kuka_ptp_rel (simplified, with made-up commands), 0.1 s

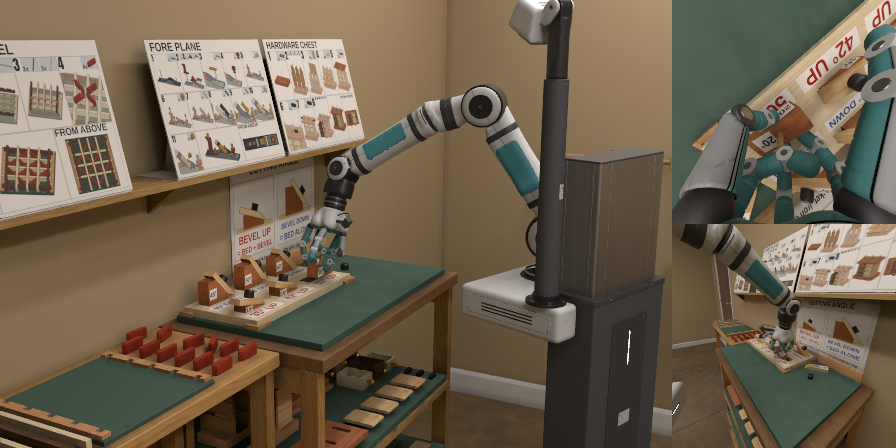R joints -30 23 98 26 52 -5, 523 361 902, -3 37 -93, 94 32 10, 33, tips 0 -23 147, 109 -35 131, 15 21 147, -14 21 147, 20 6 93. Torso joints 541. Base. Camera -1106 1687 1473, 74 -63 -22, -65 -76 0

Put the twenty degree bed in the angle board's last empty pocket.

PTP_REL {A1 0.38, A2 0.83, A3 -0.98, A4 0.24, A5 -0.01, A6 -0.86}
GRIP(18.3)
